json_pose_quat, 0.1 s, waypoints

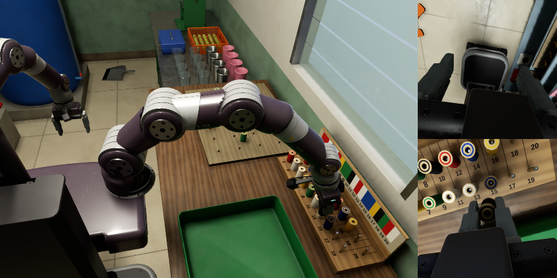R -58 -743 137, -4 -33 -94, -99 13 0, 24. L 514 51 55, 0 0 -100, 0 -100 0, 94. Base. Camera -461 -263 862, 71 -18 -68, -21 -98 5
{"right": {"position": [-0.058, -0.743, 0.137], "rotation": [0.126, 0.652, -0.740, 0.109], "gripper": 0.024}, "left": {"position": [0.514, 0.051, 0.055], "rotation": [0.000, -1.000, 0.000, 0.000], "gripper": 0.094}, "base": [0.000, 0.000, 0.000]}

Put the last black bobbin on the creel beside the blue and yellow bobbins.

{"right": {"position": [-0.082, -0.757, 0.132], "rotation": [0.131, 0.640, -0.750, 0.109], "gripper": 0.022}}
